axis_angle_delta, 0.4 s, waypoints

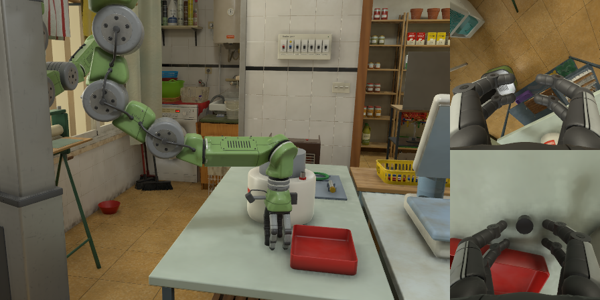R 338 -514 15, 0 0 -100, 81 59 0, 58, tips 19 -37 147, 18 37 146, -18 38 146, -18 -36 147. L 525 387 304, 0 0 -100, 95 -31 0, 30, tips 18 23 131, 18 -23 131, -18 -23 131, -18 23 131. Base. Camera -651 -946 503, 83 51 -21, 52 -85 1

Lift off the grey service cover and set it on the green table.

right position: 2.7 -0.3 15.2; rotation: 0.00 -0.13 0.99 2.1; gripper: 5.8; thumb: 0.0 0.0 0.0; index: 0.0 0.0 0.0; middle: 0.0 -0.1 0.0; ring: 0.0 0.0 0.0
left position: 0.0 0.0 0.0; gripper: 2.9; thumb: 0.0 0.0 0.0; index: 0.0 0.0 0.0; middle: 0.0 0.0 0.0; ring: 0.0 0.0 0.0
base: 0.0 0.0 0.0
